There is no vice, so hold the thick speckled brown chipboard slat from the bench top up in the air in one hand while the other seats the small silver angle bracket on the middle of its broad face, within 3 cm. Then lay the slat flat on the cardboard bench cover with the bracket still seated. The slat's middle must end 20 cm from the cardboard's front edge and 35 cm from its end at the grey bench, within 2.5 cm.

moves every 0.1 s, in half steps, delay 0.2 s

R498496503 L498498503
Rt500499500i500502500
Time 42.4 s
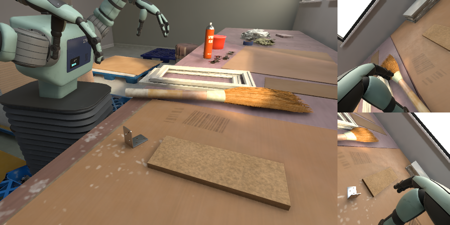C529 R455522352500600500599500486081t513490603i518589604m503590605e361497344 L486521437500600500401500514081t513510603i518411604m503411605e459469516

Rt500493497i500508496m500505498
Rt499487492i500515491m500512493 L499496502
Rt500483489i500518488m500514491
Rt499486489i500516488m500513490
Rt499491492i500508493m500511491
Ri500505494
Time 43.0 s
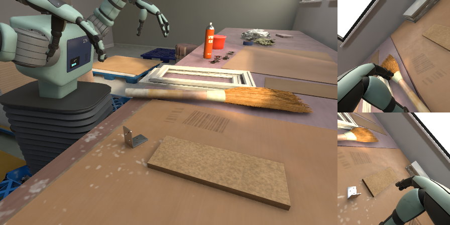C529 R455522352500600500599500486081t512478597i518600599m503599600e361497344 L486521437500600500401500514081t513510603i518411604m503411605e459469516

Rt501498498
hold
R503500502498498499500
R512506501498494499500
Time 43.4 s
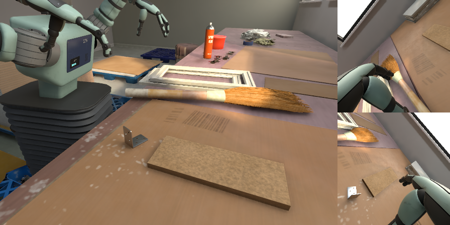C529 R455522352500600500599500486081t511469589i518609591m503610591e361497344 L486521437500600500401500514081t513510603i518411604m503411605e459469516

R522514500497486500500
R536522501497478500500
R549530500496474499500
R554534499494470498500
